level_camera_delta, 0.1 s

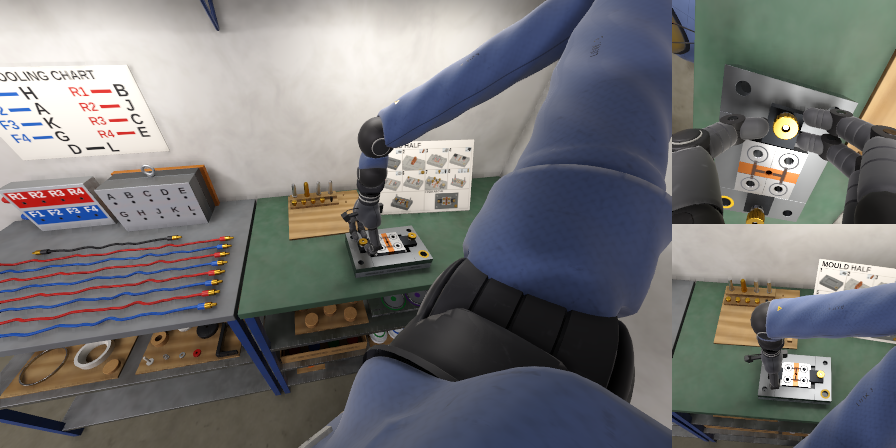R 92 541 533, 0 100 0, -37 0 93, 33, tips 0 -28 159, 15 30 161, -15 26 160. Base. Head -44 40. Camera 608, 0 65 76, 100 0 0

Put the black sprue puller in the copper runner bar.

R500501501500500500498t500500500i500496500m500499500 B500500500 E500500
